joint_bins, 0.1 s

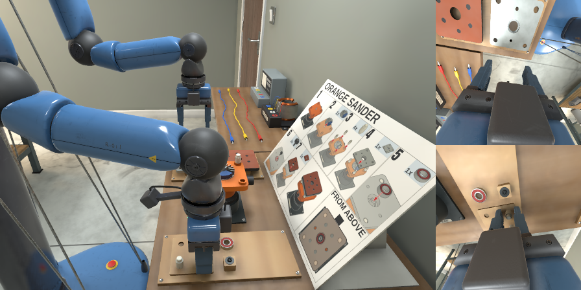R joints 17 5 80 0 -85 -15, 444 -330 22, 0 0 -100, -5 -100 0, 26. L joints -19 5 95 0 -100 -73, 445 89 103, -1 0 -100, -100 4 1, 68. Torso joints 831. Base. Camera 424 -671 443, 11 87 -47, 99 -11 2

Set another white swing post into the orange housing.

128 128 128 128 128 128 1 128 128 128 128 128 128 184 128 128 128 128
